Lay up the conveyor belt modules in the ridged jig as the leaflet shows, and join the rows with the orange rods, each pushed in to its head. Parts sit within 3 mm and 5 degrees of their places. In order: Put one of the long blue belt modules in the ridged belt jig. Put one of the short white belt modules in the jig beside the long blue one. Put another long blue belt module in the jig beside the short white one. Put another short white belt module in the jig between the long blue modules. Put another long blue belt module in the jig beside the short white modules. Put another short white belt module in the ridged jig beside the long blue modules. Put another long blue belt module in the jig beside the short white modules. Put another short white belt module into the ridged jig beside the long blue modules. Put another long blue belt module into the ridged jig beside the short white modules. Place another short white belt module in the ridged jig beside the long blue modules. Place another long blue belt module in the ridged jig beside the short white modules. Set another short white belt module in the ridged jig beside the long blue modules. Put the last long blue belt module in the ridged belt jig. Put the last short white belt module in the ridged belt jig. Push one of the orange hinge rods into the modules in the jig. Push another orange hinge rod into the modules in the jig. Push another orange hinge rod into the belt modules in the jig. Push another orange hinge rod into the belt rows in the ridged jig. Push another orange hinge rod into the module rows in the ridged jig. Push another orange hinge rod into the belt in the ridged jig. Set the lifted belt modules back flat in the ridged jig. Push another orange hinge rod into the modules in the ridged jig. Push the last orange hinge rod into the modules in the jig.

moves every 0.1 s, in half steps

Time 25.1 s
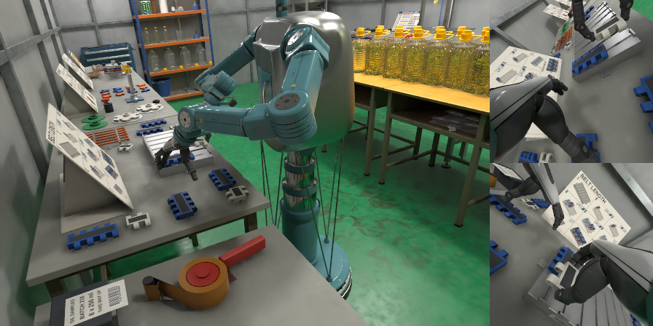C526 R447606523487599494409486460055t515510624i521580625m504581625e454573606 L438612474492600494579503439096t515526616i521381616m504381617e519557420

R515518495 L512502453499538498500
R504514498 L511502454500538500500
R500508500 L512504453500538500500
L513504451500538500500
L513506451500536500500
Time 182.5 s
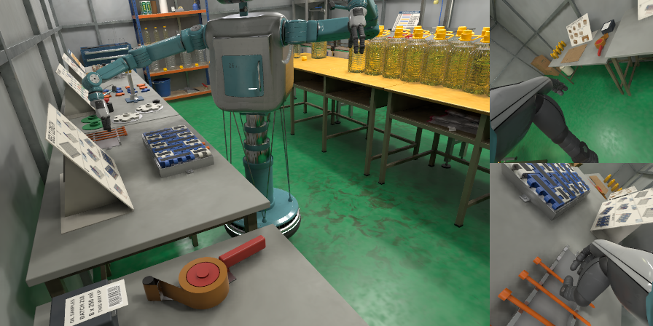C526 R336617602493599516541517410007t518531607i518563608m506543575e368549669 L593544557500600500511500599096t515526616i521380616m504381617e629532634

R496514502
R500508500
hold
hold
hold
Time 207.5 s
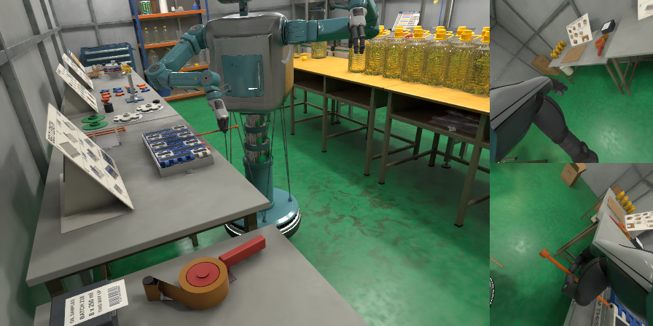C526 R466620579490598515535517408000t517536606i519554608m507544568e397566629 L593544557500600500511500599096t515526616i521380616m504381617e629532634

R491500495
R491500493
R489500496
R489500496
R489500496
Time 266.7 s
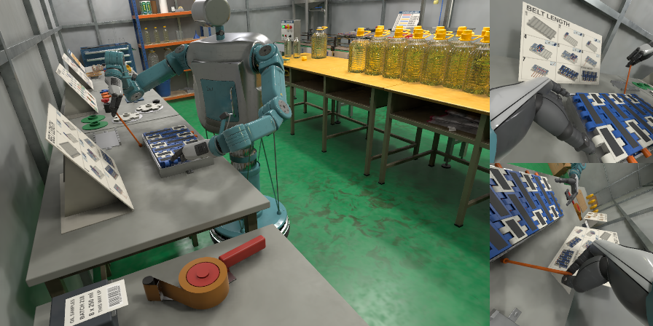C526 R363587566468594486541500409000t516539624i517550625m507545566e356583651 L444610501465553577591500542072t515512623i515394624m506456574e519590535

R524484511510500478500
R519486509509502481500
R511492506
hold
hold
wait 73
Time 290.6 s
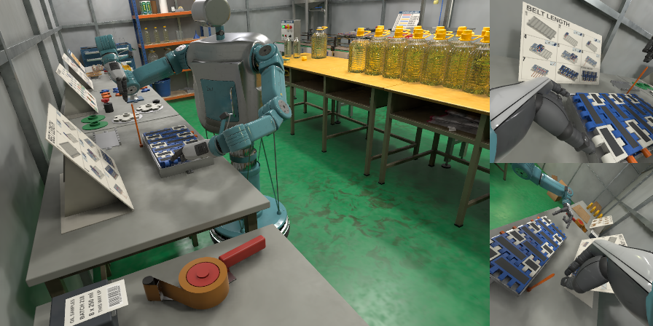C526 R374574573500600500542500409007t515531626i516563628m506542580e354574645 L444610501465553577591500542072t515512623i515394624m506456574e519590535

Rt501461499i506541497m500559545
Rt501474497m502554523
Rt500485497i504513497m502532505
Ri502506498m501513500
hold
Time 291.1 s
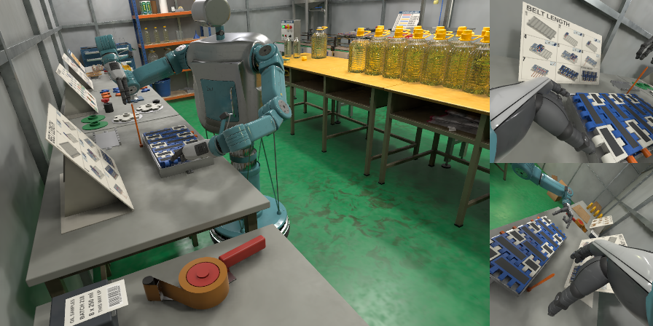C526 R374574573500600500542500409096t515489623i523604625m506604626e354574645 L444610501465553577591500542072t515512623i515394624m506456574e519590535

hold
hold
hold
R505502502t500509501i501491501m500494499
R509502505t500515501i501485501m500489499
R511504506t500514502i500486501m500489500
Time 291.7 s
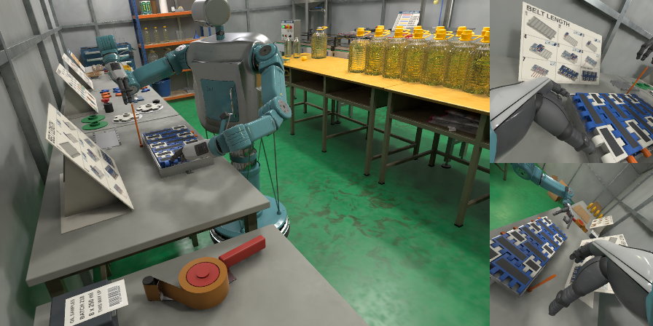C526 R375574573500600500542500409090t515494623i524597625m506601625e354574645 L444610501465553577591500542072t515512623i515394624m506456574e519590535

R511504506i500488500m500488500
R511504506500502500500i500488500m500487500
R511504506t500501498i500489500m500488500
R511504504t500506499i500488500m500488500
R508502503t500508499i500488500m500488500
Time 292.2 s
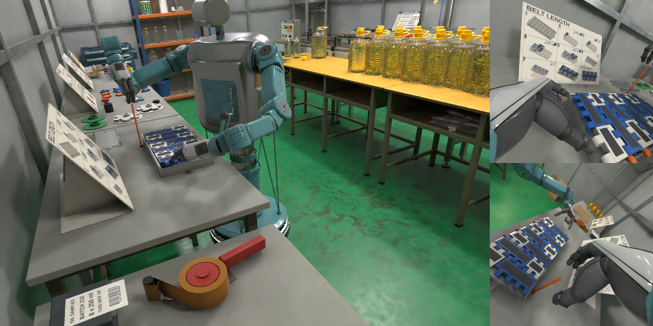C526 R378575575500600500541500409063t515504625i524580626m506584625e354576646 L444610501465553577591500542072t515512623i515394624m506456574e519590535

Rt500510500i500488500m500488500
Rt500511500i500489500m500488500
Rt500511500i500494500m500489500
Rt500511500i500496500m500495500
Rt500511500m500496500
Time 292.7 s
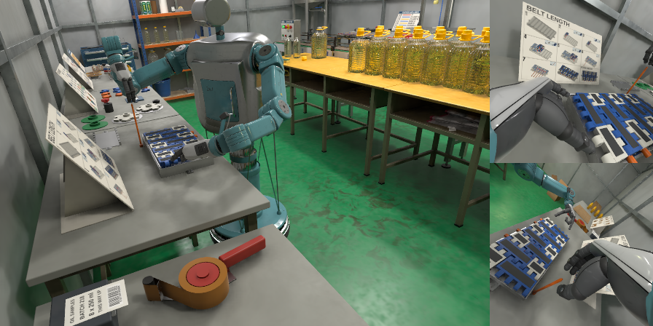C526 R379576575500600500541500409029t515521625i524564626m506565625e354576646 L444610501465553577591500542072t515512623i515394624m506456574e519590535

Rt500501500i500498500m500499500
Rt501510497i499494498m500492498
Rt500504500i500500499m500499500
Rt500509498i499497499m500497499
Rt501516495i499494498m499495497
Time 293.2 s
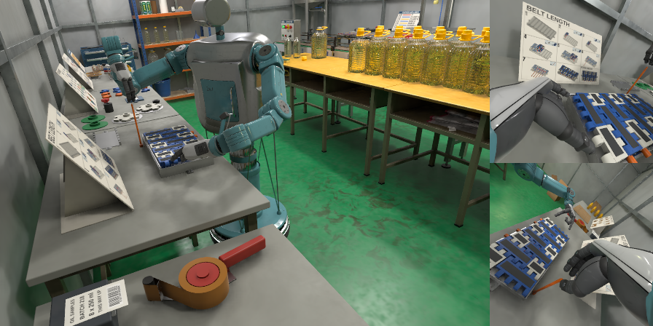C526 R379576575500600500541500409016t516531624i523561624m506561625e354576646 L444610501465553577591500542072t515512623i515394624m506456574e519590535

Rt500500501i500502501m500502501
Rt500503500i500501500m500499500
Rt499491503i501506502m501505502
hold
hold
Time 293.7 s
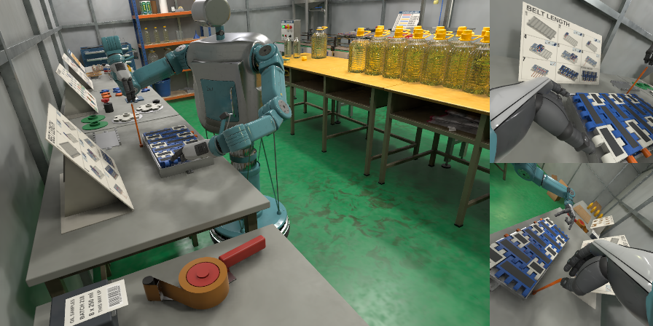C526 R379576575500600500541500409015t515532624i524562625m507562625e354576646 L444610501465553577591500542072t515512623i515394624m506456574e519590535

hold
hold
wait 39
R498506501
R499514503
R499520503
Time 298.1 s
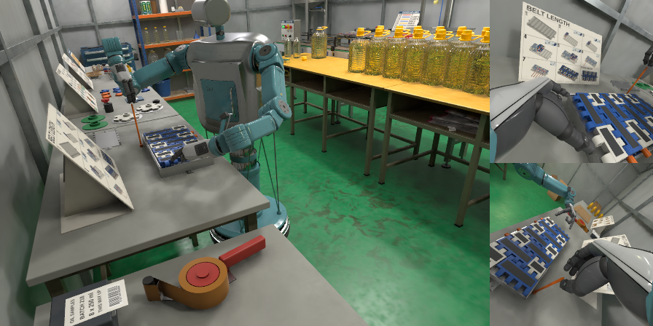C526 R378577575500600500541500409018t515530624i524563626m507563625e354577647 L444610501465553577591500542072t515512623i515394624m506456574e519590535

R499524503
R500528500
R500528500
R500526500
R500522500
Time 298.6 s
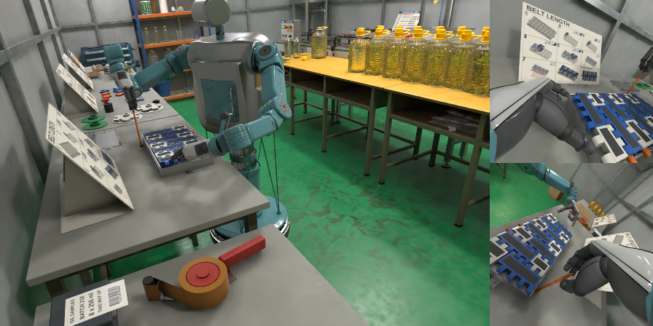C526 R378584576500600500541500409018t515530624i524563626m507563625e355581650 L444610501465553577591500542072t515512623i515394624m506456574e519590535

R500518500
R500514500
hold
hold
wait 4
Rt500505500i500494500m500496500
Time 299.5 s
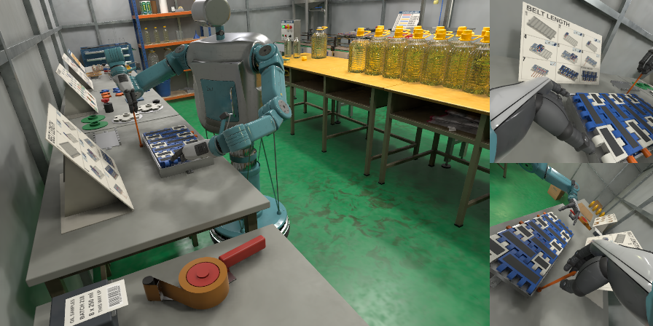C526 R378587576500600500541500409018t515530624i524563626m507563625e355582651 L444610501465553577591500542072t515512623i515394624m506456574e519590535

hold
Ri500494499m500495500
Rt500504500i500494499m500495500
Rt500504500i500495500m500495500
Rt500504500m500495500
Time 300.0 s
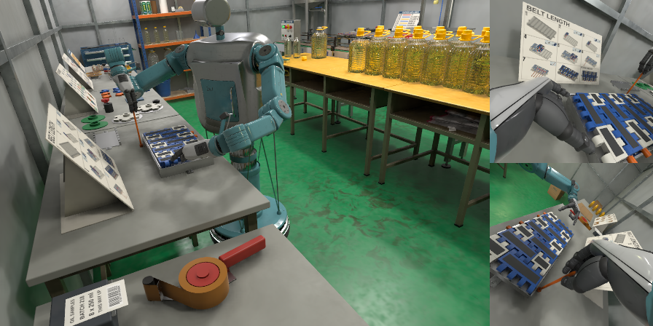C526 R378587576500600500541500409004t515537624i524554625m507556625e355582651 L444610501465553577591500542072t515512623i515394624m506456574e519590535

Rt500504500i500496500m500495500
Rt500504500m500496500
Rt500502499i499498499m499499499
Rt500506497i499497498m499498498
Ri499498499
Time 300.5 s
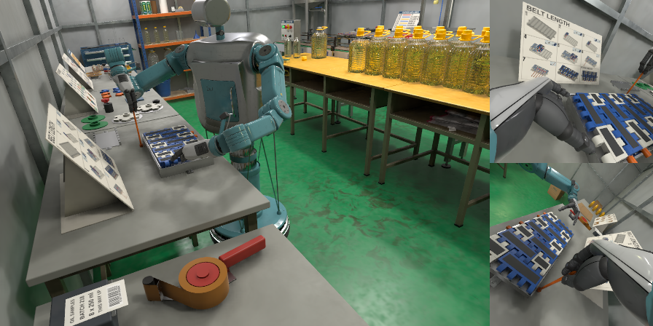C526 R378587576500600500541500409000t515539624i524552625m506553625e355582651 L444610501465553577591500542072t515512623i515394624m506456574e519590535

Rt500505498i499497499
Rt500503500i500498500m500498500
hold
hold
hold
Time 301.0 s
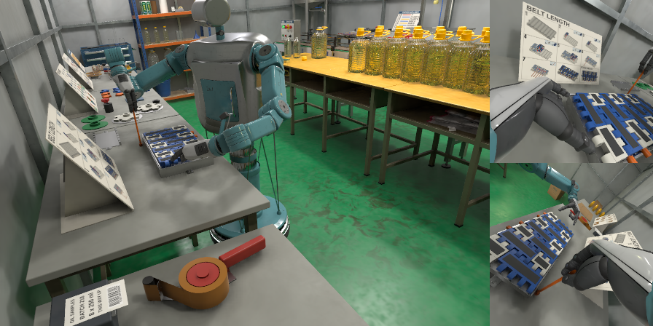C526 R378587576500600500541500409000t515540624i524551625m506553625e355582651 L444610501465553577591500542072t515512623i515394624m506456574e519590535

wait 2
Rt500504499m500497499
Ri499498500
hold
Rt500505499i499497499
Rt500505498i499496498m500497498
hold
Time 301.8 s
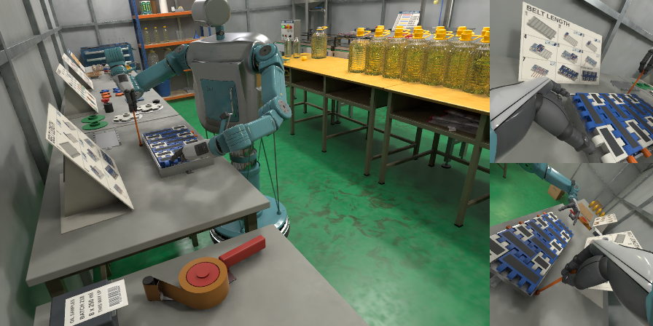C526 R378587576500600500541500409000t515541624i524550625m506552625e355582651 L444610501465553577591500542072t515512623i515394624m506456574e519590535

hold
hold
R500494500
R497488499
R497478499
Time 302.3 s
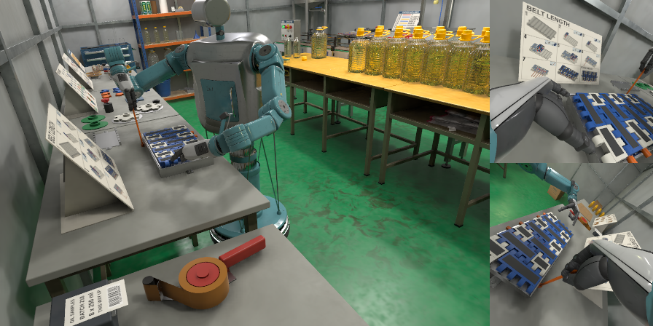C526 R378585575500600500541500409000t515543623i523548624m506551624e355581651 L444610501465553577591500542072t515512623i515394624m506456574e519590535

R497474499
R497476499
R497484499
R497492499
hold
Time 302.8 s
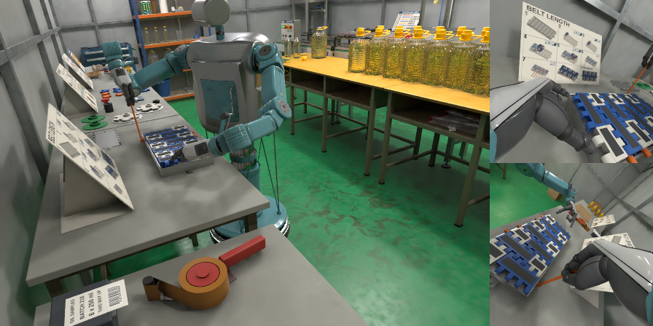C526 R377580575500600500541500409000t515543623i523548624m506551624e354578649 L444610501465553577591500542072t515512623i515394624m506456574e519590535

Rm500498500
Rt500504499
hold
hold
hold
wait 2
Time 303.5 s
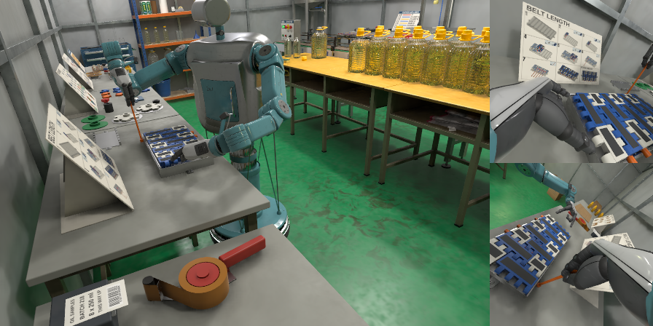C526 R377580575500600500541500409000t515543623i523548624m506551625e354578649 L444610501465553577591500542072t515512623i515394624m506456574e519590535

Rt501504499
hold
hold
hold
hold
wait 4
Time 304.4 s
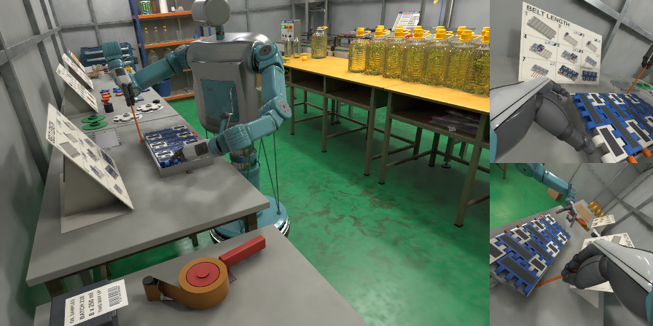C526 R377580575500600500541500409000t515543624i524549625m506551625e354578649 L444610501465553577591500542072t515512623i515394624m506456574e519590535

hold
hold
hold
hold
hold
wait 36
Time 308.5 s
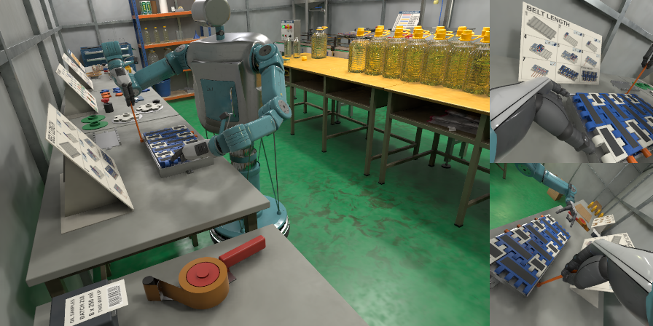C526 R377580575500600500541500409000t515543624i524549625m506551625e354578649 L444610501465553577591500542072t515512623i515394624m506456574e519590535

hold
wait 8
R499492503
R497482503
R493468505
R491456510
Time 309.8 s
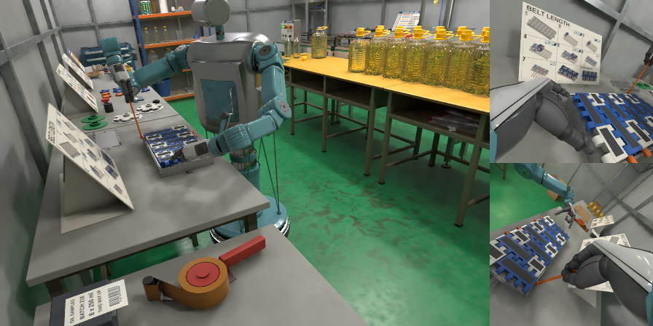C526 R376576576500600500541500409000t515543624i524549625m506551625e354576648 L444610501465553577591500542072t515512623i515394624m506456574e519590535

R490450526e482460519
R486452543e477460538
R486462558
R488474567499498498500e483482562
R489486570e483480577
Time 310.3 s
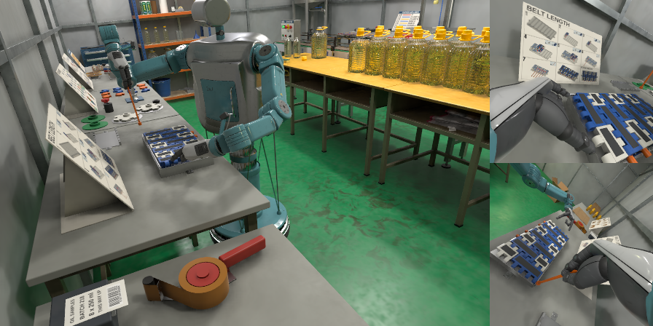C526 R373566590500600499541499409000t515543624i524549625m507551625e349568658 L444610501465553577591500542072t515512623i515394624m506456574e519590535

R488492573500500500500e489486579
R491494574
R491496574
R490496572
R491496569
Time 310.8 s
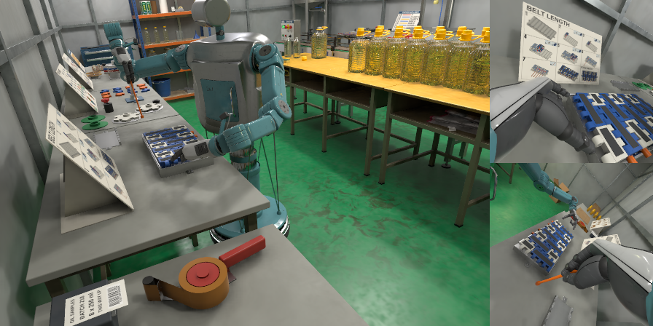C526 R371564610500600499541499409000t515543624i524549625m507551625e348565679 L444610501465553577591500542072t515512623i515394624m506456574e519590535

R492498558
R494498546
R496498530
R497498519
R498500510
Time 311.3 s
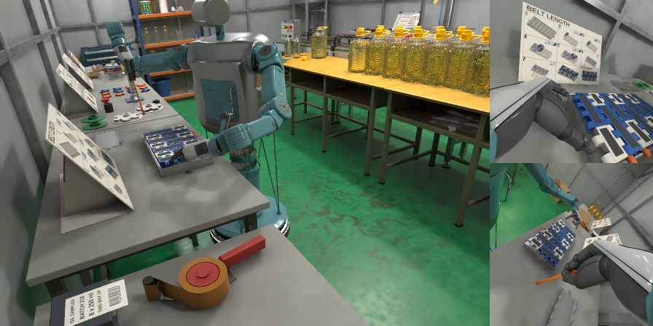C526 R370564619500600499541499409000t515543624i524549625m507551625e351562693 L444610501465553577591500542072t515512623i515394624m506456574e519590535

hold
R500500500
hold
hold
hold
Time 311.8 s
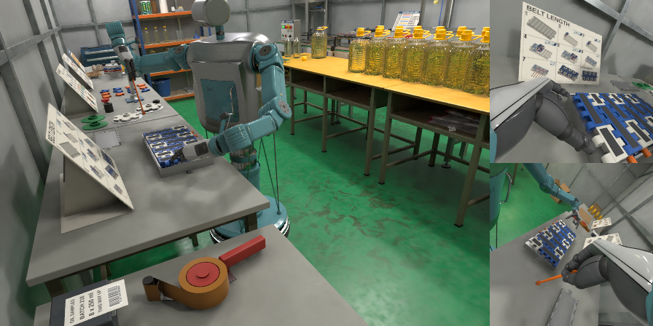C526 R370564619500600500541500409000t515543624i524549625m507551625e351562693 L444610501465553577591500542072t515512623i515394624m506456574e519590535

hold
hold
hold
hold
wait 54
R500508500
